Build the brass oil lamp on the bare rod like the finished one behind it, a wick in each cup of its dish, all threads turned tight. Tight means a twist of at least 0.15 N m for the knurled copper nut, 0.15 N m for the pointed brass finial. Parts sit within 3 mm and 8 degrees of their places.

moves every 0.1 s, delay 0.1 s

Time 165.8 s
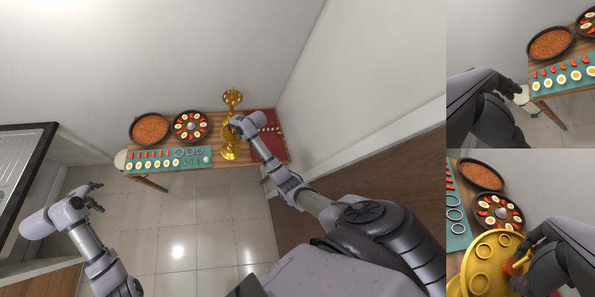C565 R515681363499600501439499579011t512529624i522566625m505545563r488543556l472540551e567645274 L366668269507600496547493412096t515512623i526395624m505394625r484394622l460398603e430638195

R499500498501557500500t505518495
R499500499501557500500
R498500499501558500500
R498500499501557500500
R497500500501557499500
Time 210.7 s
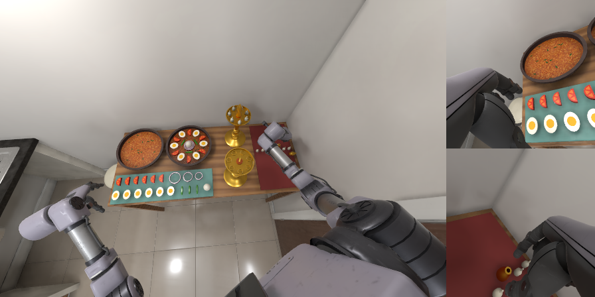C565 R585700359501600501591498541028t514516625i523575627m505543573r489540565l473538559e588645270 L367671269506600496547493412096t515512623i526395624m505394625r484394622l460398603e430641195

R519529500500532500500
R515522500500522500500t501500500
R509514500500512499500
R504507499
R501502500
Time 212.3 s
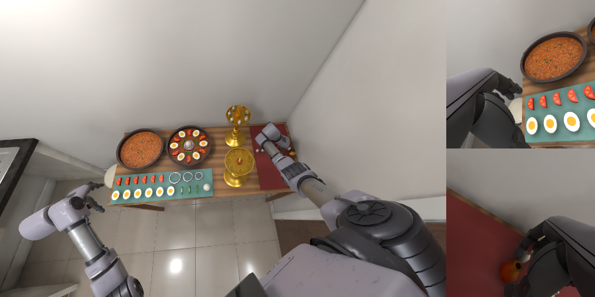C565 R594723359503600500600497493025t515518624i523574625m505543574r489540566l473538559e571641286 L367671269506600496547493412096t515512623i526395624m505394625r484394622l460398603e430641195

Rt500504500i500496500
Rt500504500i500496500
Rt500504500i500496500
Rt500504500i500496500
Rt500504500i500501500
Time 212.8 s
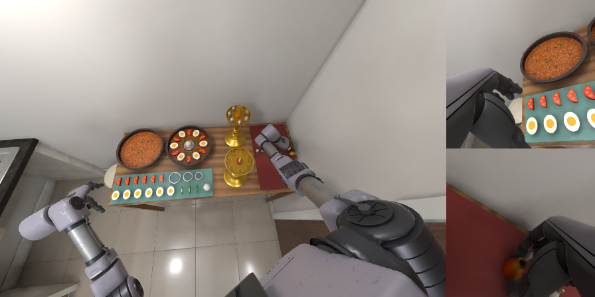C565 R594724359503600500600497493016t515524624i522567625m505543574r489540566l473538559e569640287 L367671269507600496547493412096t515512623i526395624m505394625r484394622l460398603e430641195

Rt500504500
Rt500506498i499492498m500500499l500500499
Rt501514496i499483495m500500497r500500497l500500497
Rt502521493i498476492
Ri498480492m500500497r500500497
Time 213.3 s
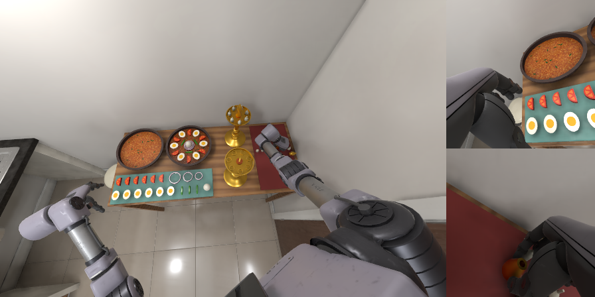C565 R594724359503600500600497493012t514528624i522565625m505544572r489540563l473538557e569640287 L367671269507600496547493412096t515512623i526395624m505394625r484394622l460398603e430641195

Rt503522493i498480493m500500497r500500497l500500498
Rt504522493m500500497l500500498
Rt505522493m500500497r500500497l500500498
Rm500500497r500501497l500500498
hold
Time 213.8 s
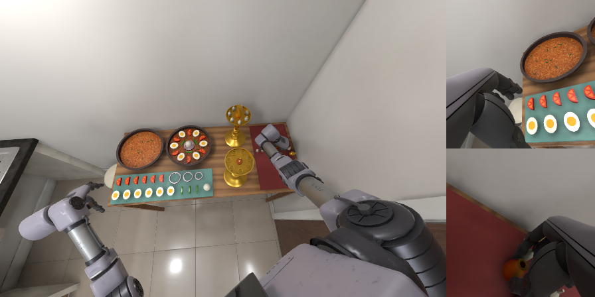C565 R594724359503600500600497493011t513528624i522564625m505544568r489540560l473538555e569640287 L367671269507600496547493412096t515512623i526395624m505394625r484394622l460398603e430641195

R500499500m500500497r500501498l500501498
R500496500
R501485500t505521493m500500497r500501498l500501498
R499473500
R491458499500497500500
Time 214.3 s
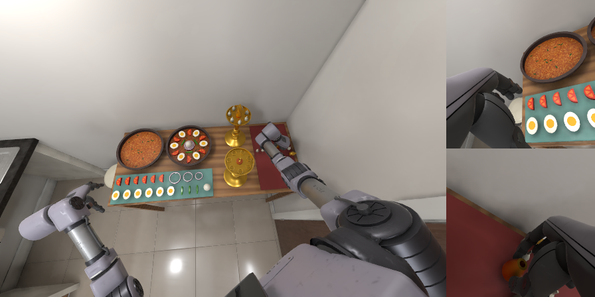C565 R594718359503600500600497493011t513529624i522565625m505544563r488542556l473539552e574642284 L367671269507600496547493412096t515512623i526395624m505394625r484394622l460398603e430641195

R482447497500492501500t505521493i498479492m500501499r500502499l500501499
R473444495499488500500
R465444492499484500500
R458447489499479500500
R457452486499475500500
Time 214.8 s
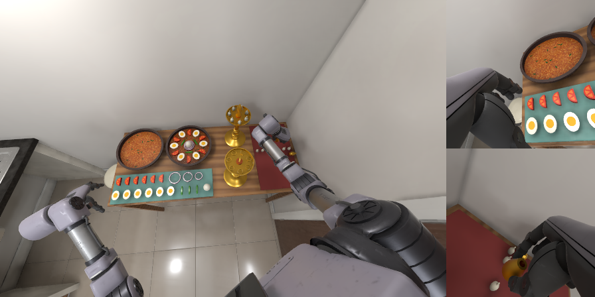C565 R578689355502600501598497518011t514528624i522565625m505545562r488543555l472540551e580646273 L367671269507600496547493412096t515512623i526395624m505394625r484394622l460398603e430641195

R455455483500470500500
R454457482500466500500
R457463481499464500500
R460467481500462501500
R464474481500462501500
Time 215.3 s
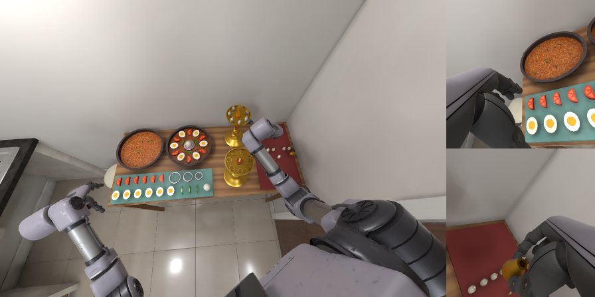C565 R555667345502600502569498573011t514528624i522565625m505545562r488543555l472540551e573651259 L367670269507600496547493412096t515512623i526395624m505394625r484394622l460398603e430641195

R468478482500462500500
R471481483500462500500
R473483484500462501500
R475486485500462501500
R477487485500462500500
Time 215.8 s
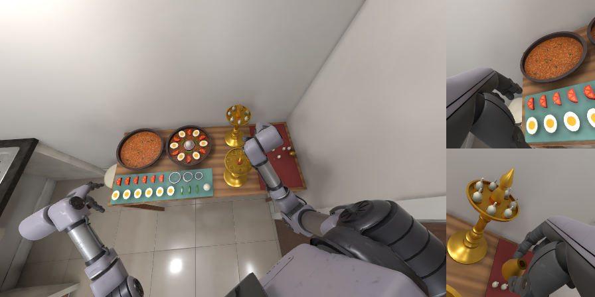C565 R539657336500600503505497600011t514528624i522565625m505545562r488543555l472540551e571653250 L367671269507600496547493412096t515512623i526395624m505394625r484394622l460398603e430641195

R478489486499461500500t505521494l500501500
R479490487499461501500
R482491487499462501500
R483492487499462501500
R484494488499462501500
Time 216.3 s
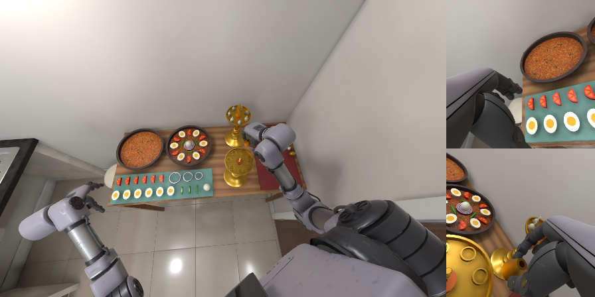C565 R530652329500600502443498582011t515528624i522565625m505545562r488543555l472541551e582651253 L367671269507600496547493412096t515512623i526395624m505394625r484394622l460398603e430641195

R485495489499463501500
R485495489499462501500
R486495489499462501500
R487496490499463501500
R488496491498462501500
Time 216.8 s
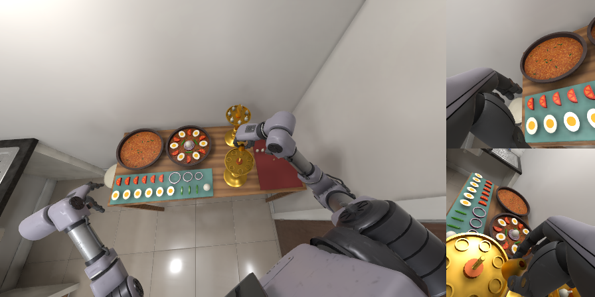C565 R522650322498600502403498525011t515528624i522565625m505545562r488543555l472541551e599641269 L367671269507600496547493412096t515512623i526395624m505394625r484394622l460398603e430641195

R489496491498463500500
R490496492499467500500
R492498493499475500500
R496498496499486500500
R499499498499494500500
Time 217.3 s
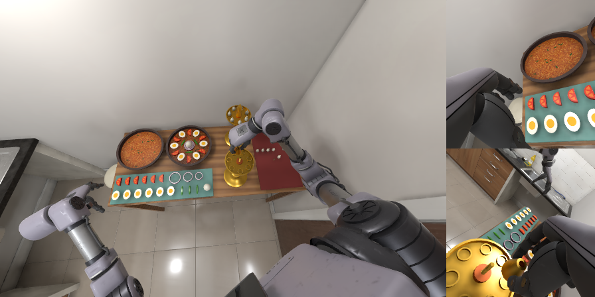C565 R517648317498600500406498467011t515528624i522565625m505545562r488543555l472541551e590640280 L367671269506600496547493412096t515512623i526395624m505394625r484394622l460398603e430641195

hold
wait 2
R500499501500500500500
R500500499
R504500493
R507500486
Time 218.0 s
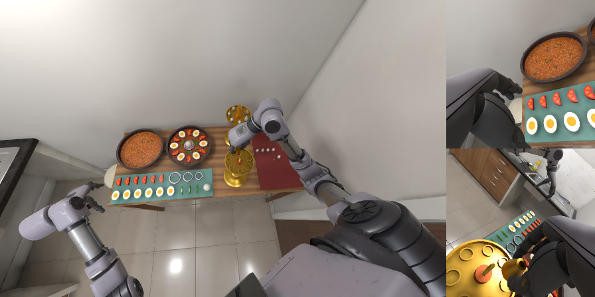C565 R517648316498600499406498465011t515528624i522565625m505545562r488543555l472541551e589640280 L367671269507600496547493412096t515512623i526395624m505394625r484394622l460398603e430641195

R509500485
R507501488
R504501493
R501502498
R500504500
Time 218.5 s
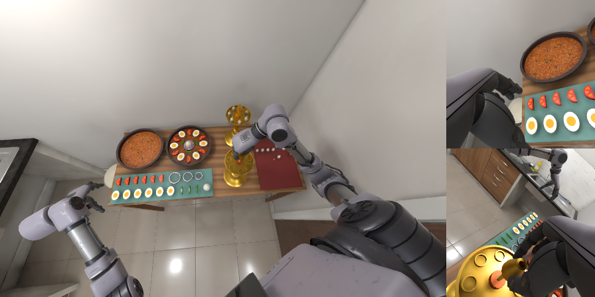C565 R520649311498600499406498465011t515528624i522565625m505545562r488543555l472541551e598638277 L367671269507600496547493412096t515512623i526395624m505394625r484394622l460398603e430641195

R500507500
R500505500
hold
R500500501
hold
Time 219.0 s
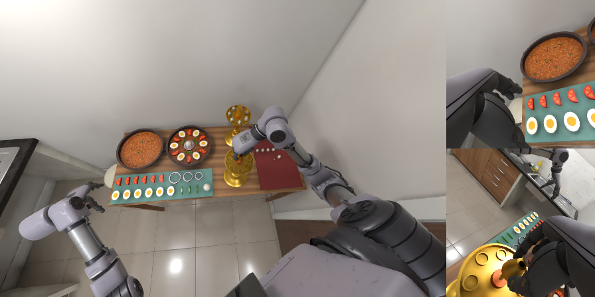C565 R520651311498600499406498465011t515528624i522565625m505545562r488543555l472541551e598639276 L367671269507600496547493412096t515512623i526395624m505394625r484394622l460398603e430641195

hold
hold
hold
R500499501
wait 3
R500510500
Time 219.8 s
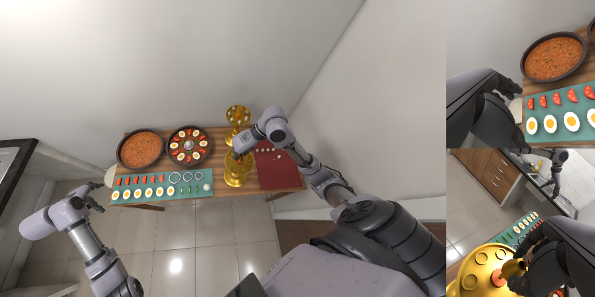C565 R520651311498600499406498465011t515528624i522565625m505545562r488543555l472541551e598639276 L367671269507600496547493412096t515512623i526395624m505394625r484394622l460398603e430641195

R500520500
R499521499
R500516500
R500509500
R500503500
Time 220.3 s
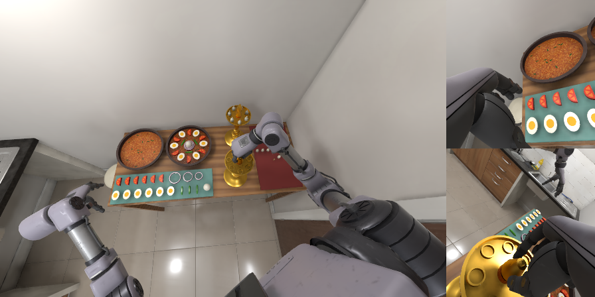C565 R520659311498600499406498465011t515528624i522565625m505545562r488543555l472541551e595643270 L367671269506600496547493412096t515512623i526395624m505394625r484394622l460398603e430641195

hold
hold
R500499500500499500500t503516495i499484494
R500499500500498500500t501506499i500494499
R500500500500498500500t500499500i500501500
R499499501
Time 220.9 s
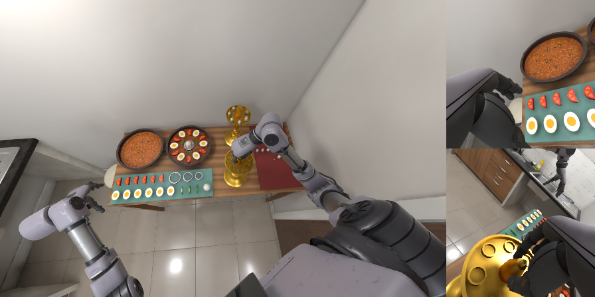C565 R520660311498600499407498464012t515528624i522565625m505545562r488543555l472541551e594643270 L367671269507600496547493412096t515512623i526395624m505394625r484394622l460398603e430641195

R497491506i500501500
R494484511500503500500t500499500
R496486511502515501500t500496500i500503500m500500502r500499502l500499501
R500492507504527502500t500493500i501507500m500499506r500498505l500499504
R505495508505534502500i500506500m500500507r500497506
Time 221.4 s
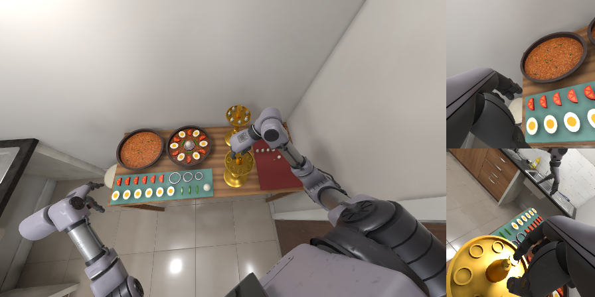C565 R518654315497600501403498477017t515525624i522568626m505544563r488543556l472540551e596642271 L367670269506600496547494412096t515512623i526395624m505394625r484394622l460398603e430641195

R507494513505535501500m500500506r500498507l500499505
R511494518506537500500m500500506r500499505l500499504
R516495520506537500500r500500504l500499504
R522498524506538499500l500499503
R527501528506537497500m500500502
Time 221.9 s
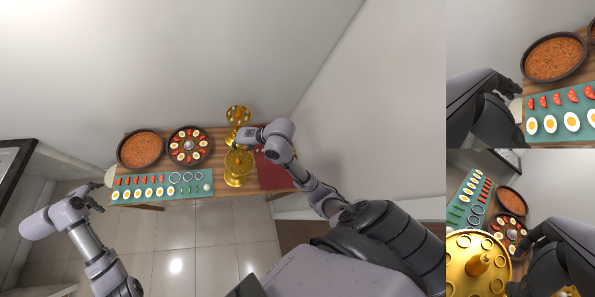C565 R523652323499599511407495536023t515520624i523573626m505544573r489540565l473539558e595646261 L367671269507600496547493412096t515512623i526395624m505394625r484394622l460398603e430641195

R532506530505537496500m500500501
R537510531505537496500
R543517532505537496500
R546522532504536495500
R549527530503534494500
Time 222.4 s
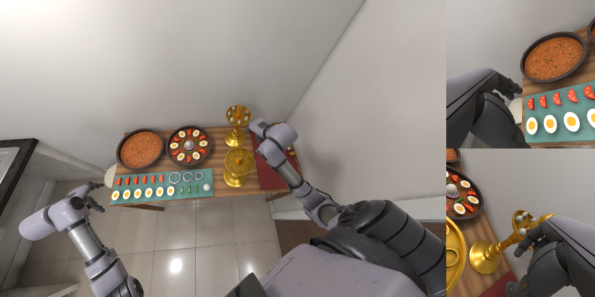C565 R541656339514598515451493587023t515520624i523573626m505544574r489540566l473538559e592648255 L367671269507600496547493412096t515512623i526395624m505394625r484394622l460398603e430641195

R549531527503532494500
R551536523502530495500
R551539520501528495500
R551541516501526495500
R549542512500524496500
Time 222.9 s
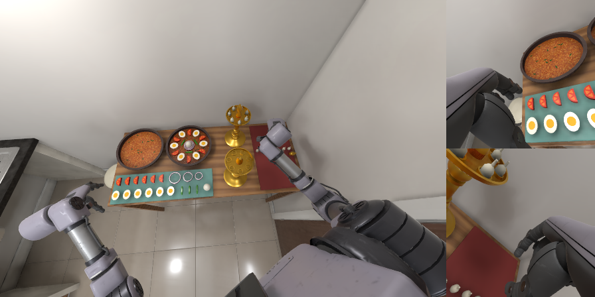C565 R569673353528596505507492599024t515520624i523573626m505544574r489540566l473538559e598645259 L367671269507600496547493412096t515512623i526395624m505394625r484394622l460398603e430641195

R549544509500523496500
R550545507500522496500
R549546504500521496500
R548546501499519497500
R544543498499516497500
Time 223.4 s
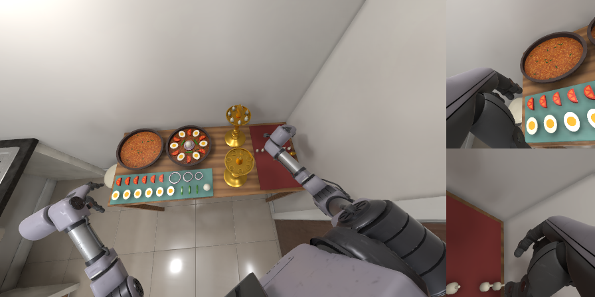C565 R595696357534594492546491588024t515520624i523573626m505544574r489540566l473538559e599643264 L367671269507600496547493412096t515512623i526395624m505394625r484394622l460398603e430641195

R538538497499513498500
R527528496500509499500
R516517497500506499500
R507508498
hold
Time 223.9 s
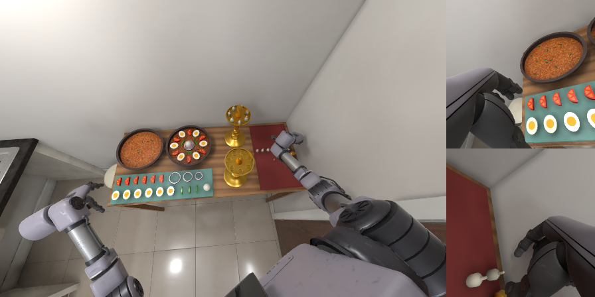C565 R612713356534593484564490577024t515520624i523573626m505544574r489540566l473538559e595643268 L367671269507600496547493412096t515512623i526395624m505394625r484394622l460398603e430641195

hold
hold
R500508499t500502500i500498500
R500515499t500505500i499495500
R500519499
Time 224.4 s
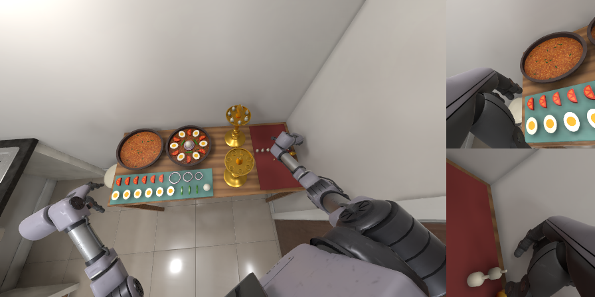C565 R612717355534593483564490576021t515522624i523571626m505544574r489540566l473538559e593644269 L367671269507600496547493412096t515512623i526395624m505394625r484394622l460398603e430641195

R500518500t500504500i500495500
R500516500t500501500
R500512500t500508498i499491497m500500498r500500499l500500499
Rt500502500i500499500m500499500r500500501l500499500
R500501500t500504499i499495499m500500499r500499500
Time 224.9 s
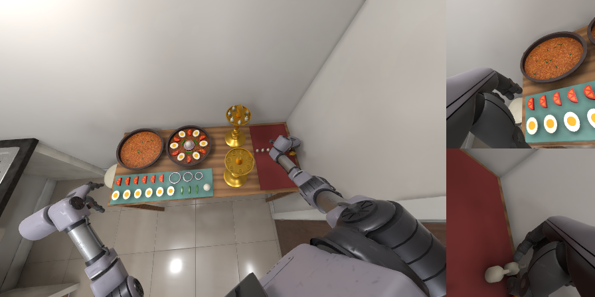C565 R612724355534593483564490576010t515528624i522563624m505544573r489540565l473538559e588645271 L367671269506600496547493412096t515512623i526395624m505394625r484394622l460398603e430641195

Rt501508498i499492498m500500498r500500498l500500498
R500500500t500498501i500503501m500500501r500500501l500501500
Rt500496501i500504501r500500501l500500501
Rt500500501i500499500m500500501r500500501l500500501
Rt500508499i499491498m500500497r500500497l500500498
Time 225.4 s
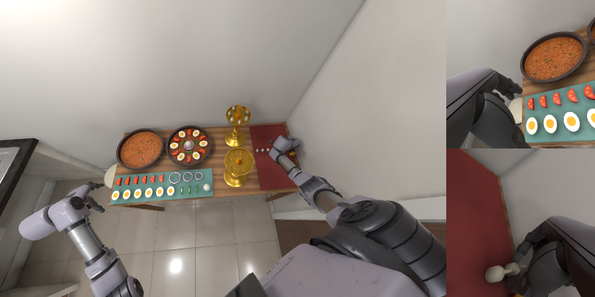C565 R612724355534593484564490576011t515528624i522564625m505543574r489540566l473537559e588645271 L367671269507600496547493412096t515512623i526395624m505394625r484394622l460398603e430641195

Rt501511497i499489497
Rt500499500i500503501m500500501r500500501l500500501
Rt501503500i500499500m500500502r500500502l500500502
Rt501507498i499495498m500500499r500500499l500500499
Rt501511497i499491497m500500497r500500497
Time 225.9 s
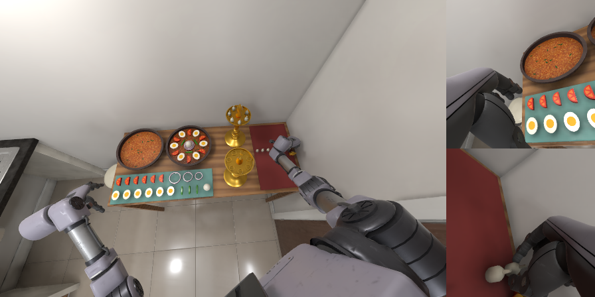C565 R612724355534593484564490576005t515531624i522561625m505543573r489540565l473538559e588645271 L367671269507600496547493412096t515512623i526395624m505394625r484394622l460398603e430641195

R500498500
R500489500i499491497m500500497r500500497l500500498
R499478500m500500497r500500497l500500498
R491468499500498500500t502509498m500500497l500500498
R481460498500496500500m500500497r500501497l500500498
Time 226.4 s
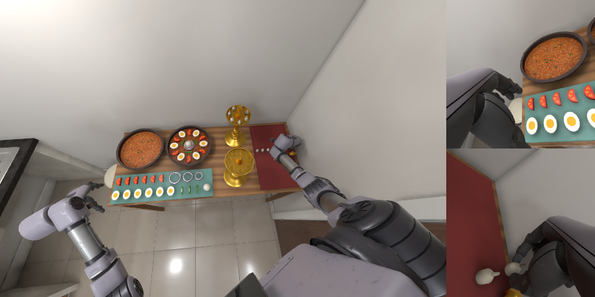C565 R612717355534593484564490577004t514533623i522560625m505543568r489540560l473538555e592644270 L367671269507600496547493412096t515512623i526395624m505394625r484394622l460398603e430641195

R473454496499495500500
R468450496499493500500m500500497r500501497l500501498
R464449495500491500500
R463450494499489500500
R463450494499487500500m500501498r500501499l500501498
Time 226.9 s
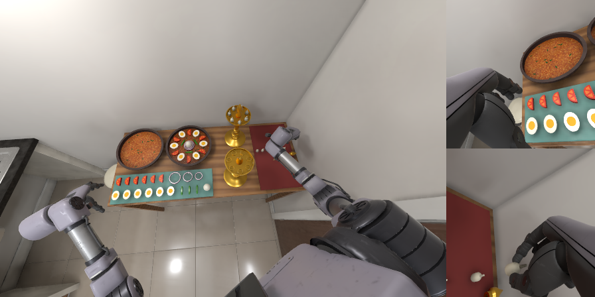C565 R593688353536593490551490586004t514533624i522560625m505543564r488541557l473539553e600643263 L367671269507600496547493412096t515512623i526395624m505394625r484394622l460398603e430641195

R464451495499485500500
R463450494500482500500
R463451493500481500500
R467454493500482500500
R472459494499485500500
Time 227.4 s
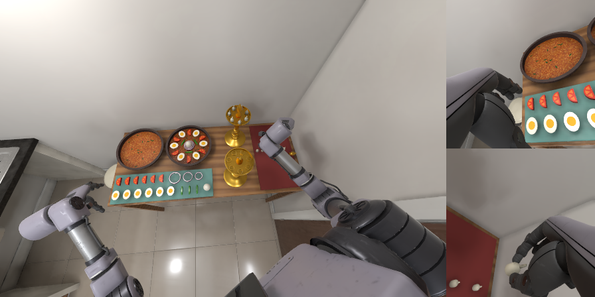C565 R574662350538593502521489597004t514533624i522560625m505544563r488542556l472539551e597644262 L367671269506600496547493412096t515512623i526395624m505394625r484394622l460398603e430641195

R481471496499491500500
R488482498500495500500
R495492500
hold
R500500500
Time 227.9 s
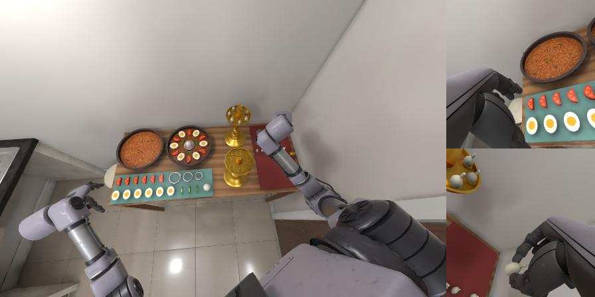C565 R568653349538593505511490599004t514533624i522560625m505544563r488542556l472539551e593646264 L367671269507600496547493412096t515512623i526395624m505394625r484394622l460398603e430641195

hold
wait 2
B497502505
B490507518
Rt503509497m500501500r500501500l500501500 B481514536
B472519551
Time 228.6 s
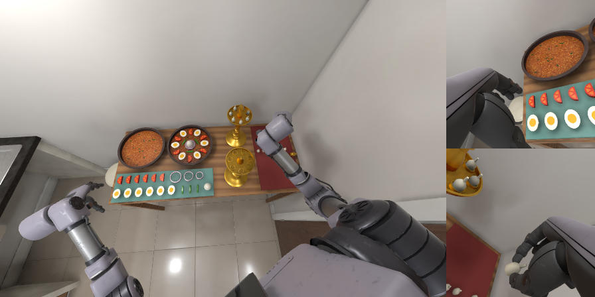C565 R565654348538593506511490599004t514533624i522560625m505544563r488542556l472539551e590647262 L364672267507600496548494412096t515512623i526395624m505394625r484394622l460398603e428642192

B467522559
B467522559
R500500500500499500500 B472519552
B479514539
B489507522
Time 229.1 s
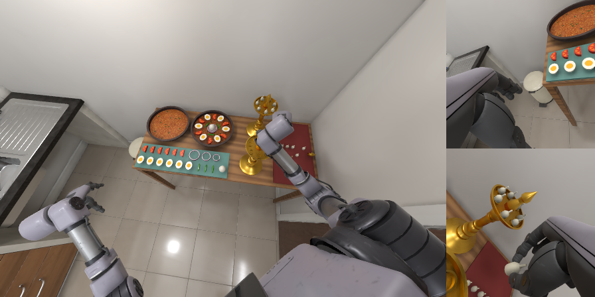C565 R563651345538592506508490599005t515533623i522560625m505545563r488543556l472540551e589644261 L364669259507600496550494414096t515512623i526395624m505394625r484394622l460398603e430639185

hold
hold
hold
hold
hold
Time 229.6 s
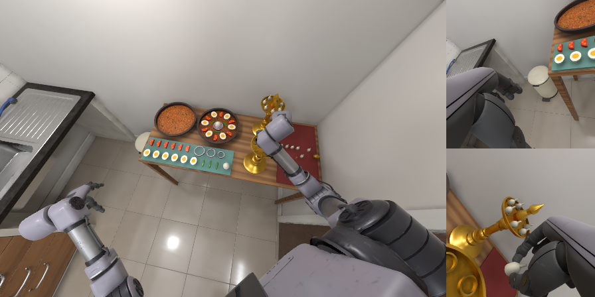C565 R569653348538592505511490599005t515533623i522560625m505545563r488543556l472540551e593646263 L367671267507600496547494412096t515512623i526395624m505394625r484394622l460398603e431641193

hold
R488497497500503500500
R473494493500506500500
R456493488500513500500
R449494484500519500500
